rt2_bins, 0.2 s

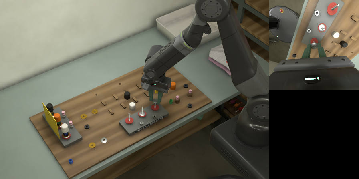R 410 215 873, 0 0 -100, 84 54 0, 24. Base. Camera -524 936 2091, 59 -39 -70, -55 -83 0

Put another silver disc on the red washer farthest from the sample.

0 128 128 114 128 128 128 205 128 128 128
